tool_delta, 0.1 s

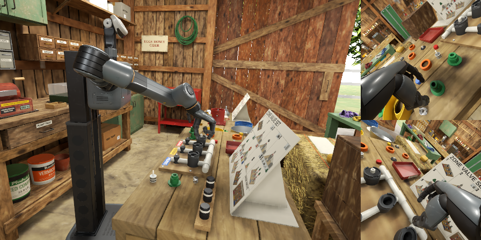R 118 296 871, 0 100 0, 98 0 19, 22, tips 16 19 123, 26 73 125, 6 44 74, -13 40 66. L 107 358 1377, 0 100 0, -91 0 42, 21, tips 17 -20 123, 26 -72 125, 6 -44 75, -13 -40 66. Base. Camera 431, 1 25 97, 100 -4 0

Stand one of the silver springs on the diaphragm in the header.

R500500500500500500501t500500500i500500500m500500499r500500500 L462522516499499497501t500500500i500500500m500500500r500500500 B500500500
